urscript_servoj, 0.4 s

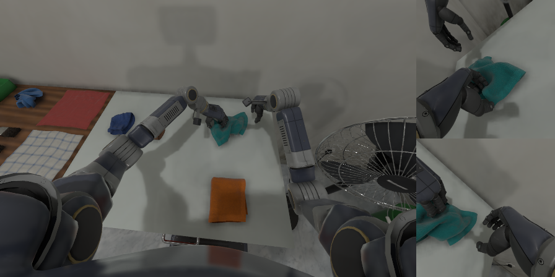R joints 21 36 -33 88 14 -80 11, 590 -167 900, 2 0 -100, 99 10 2, 46, tips 15 17 124, 21 77 125, 4 78 125, -13 78 122, -28 80 109. L joints 15 52 -58 57 71 -64 -56, 572 8 824, 6 -2 -100, -20 98 -3, 43, tips 15 -20 125, 21 -79 125, 4 -79 125, -13 -74 122, -28 -76 109. Torso joints 584. Base. Head 5 57. Camera 104 6 1432, 54 5 -84, 9 -100 0
servoj([0.3615, 0.6288, -0.5838, 1.5316, 0.2415, -1.3938, 0.1853]) # right
rq_move(134) # right
set_thumb([0.015, 0.017, 0.124]) # right
set_index([0.021, 0.077, 0.125]) # right
set_middle([0.004, 0.078, 0.125]) # right
set_ring([-0.013, 0.078, 0.122]) # right
set_little([-0.028, 0.080, 0.109]) # right
servoj([0.2698, 0.9027, -1.0093, 1.0007, 1.2321, -1.1203, -0.9732]) # left
rq_move(140) # left
set_thumb([0.015, -0.020, 0.125]) # left
set_index([0.021, -0.079, 0.125]) # left
set_middle([0.004, -0.079, 0.125]) # left
set_ring([-0.013, -0.074, 0.122]) # left
set_little([-0.028, -0.076, 0.109]) # left
set_torso([0.584])
set_base([0.000, 0.000, 0.0000])
set_head([0.0862, 0.9938])

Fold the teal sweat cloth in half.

servoj([0.3251, 0.6441, -0.5820, 1.4693, 0.1971, -1.3448, 0.2497]) # right
rq_move(133) # right
set_thumb([0.015, 0.016, 0.124]) # right
set_little([-0.027, 0.080, 0.109]) # right
servoj([0.2704, 0.9357, -0.9964, 1.0275, 1.2315, -1.1629, -0.9347]) # left
rq_move(126) # left
set_thumb([0.015, -0.016, 0.124]) # left
set_index([0.021, -0.078, 0.126]) # left
set_middle([0.004, -0.080, 0.126]) # left
set_ring([-0.013, -0.077, 0.122]) # left
set_little([-0.028, -0.080, 0.109]) # left
set_base([0.000, 0.000, 0.0001])
